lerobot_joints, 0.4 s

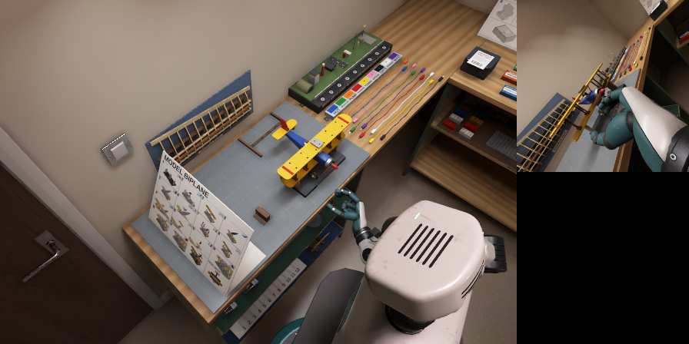R joints -51 30 98 -97 -61 -128, 227 -424 963, 100 -7 0, -7 -100 1, 45, tips 15 17 125, 24 77 125, 6 77 126, -10 41 66, -21 39 59. Torso joints 449. Base. Camera 105 239 2071, 31 -48 -82, -87 -49 -4
{"j1.pos": -50.7, "j2.pos": 30.2, "j3.pos": 98.5, "j4.pos": -97.1, "j5.pos": -60.5, "j6.pos": -128.1, "grip.pos": 47, "thumb_x.pos": 14.9, "thumb_y.pos": 16.8, "thumb_z.pos": 124.7, "index_x.pos": 23.6, "index_y.pos": 77.1, "index_z.pos": 125.3, "middle_x.pos": 6.1, "middle_y.pos": 76.5, "middle_z.pos": 125.5, "ring_x.pos": -9.9, "ring_y.pos": 40.6, "ring_z.pos": 65.9, "little_x.pos": -21.4, "little_y.pos": 38.8, "little_z.pos": 59.5, "t1.pos": 449.5, "forward.pos": 0.0, "left.pos": 0.0, "turn_left.pos": 0.0}

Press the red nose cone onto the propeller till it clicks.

{"done": true}
